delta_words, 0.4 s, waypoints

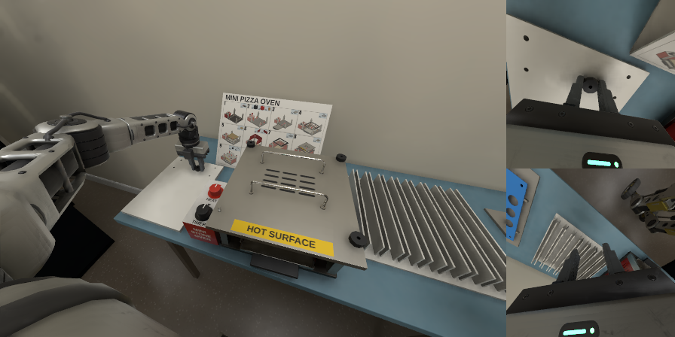R 445 213 41, 3 100 8, -84 7 -54, 43. L -229 466 524, 0 100 0, 98 0 -18, 27. Base. Head 20 42. Camera 1345, 0 67 74, 100 0 0

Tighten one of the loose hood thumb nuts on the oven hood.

R left 13 down 3 away 6 ccw 8 L up 13 close 27 B500500500 E499500
